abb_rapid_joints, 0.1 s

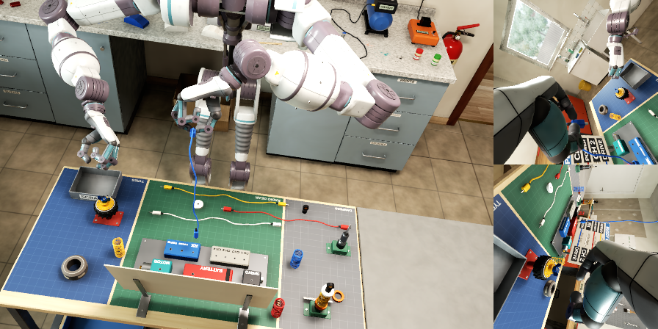R joints -4 69 -2 130 30 -30 -31, 585 -369 190, 78 -31 -55, 38 93 2, 13, tips 24 35 134, 26 81 135, 9 55 93. L joints 90 37 -59 116 76 -67 -17, 639 -35 456, 46 -7 -88, -8 99 -11, 1, tips 24 -42 132, 27 -72 136, 8 -55 81. Torso joints 548. Base. Camera 1475 116 1293, -67 0 -74, -10 99 10
T_ROB_R: MoveAbsJ [-3.7,68.8,-2.0,130.2,30.1,-30.3,-31.1], vmax, fine, tool0;
T_ROB_R: g_MoveTo 12.5;
T_ROB_R: Set_thumb [24.0,35.1,133.6];
T_ROB_R: Set_index [26.0,81.5,135.0];
T_ROB_R: Set_middle [8.7,54.6,93.1];
T_ROB_L: MoveAbsJ [90.3,37.2,-59.5,115.6,76.1,-67.0,-17.4], vmax, fine, tool0;
T_ROB_L: g_MoveTo 1.2;
T_ROB_L: Set_thumb [24.0,-41.7,132.4];
T_ROB_L: Set_index [26.9,-71.5,135.6];
T_ROB_L: Set_middle [8.4,-55.3,80.8];
Set_torso [547.9];
Set_base [0.0,0.0,0.0];

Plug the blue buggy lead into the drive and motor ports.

T_ROB_R: MoveAbsJ [5.3,65.3,-11.8,130.8,29.1,-31.7,-33.7], vmax, fine, tool0;
T_ROB_R: g_MoveTo 12.3;
T_ROB_R: Set_thumb [23.9,35.4,133.6];
T_ROB_R: Set_index [25.2,81.1,135.4];
T_ROB_R: Set_middle [8.7,54.7,93.2];
T_ROB_L: MoveAbsJ [92.3,35.2,-60.1,115.9,76.0,-68.4,-20.6], vmax, fine, tool0;
T_ROB_L: g_MoveTo 0.0;
T_ROB_L: Set_thumb [24.9,-42.8,132.4];
T_ROB_L: Set_index [27.2,-68.3,134.2];
T_ROB_L: Set_middle [8.4,-54.8,83.4];
